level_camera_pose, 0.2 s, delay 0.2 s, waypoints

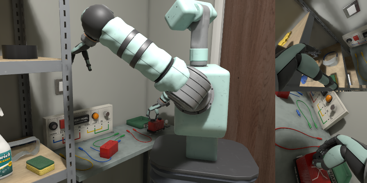R 108 460 1450, 0 100 0, -99 0 17, 18, tips 13 23 104, 18 54 105, 4 54 105. L -247 85 962, 0 100 0, 98 0 -22, 81, tips 13 10 103, 18 -89 104, 3 -90 105. Base. Camera 564, 0 18 98, 100 -2 0
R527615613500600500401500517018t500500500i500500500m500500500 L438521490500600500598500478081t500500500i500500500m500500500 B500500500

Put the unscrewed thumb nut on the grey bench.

R526611612500600500401500517004t500511497i499494498m500497499
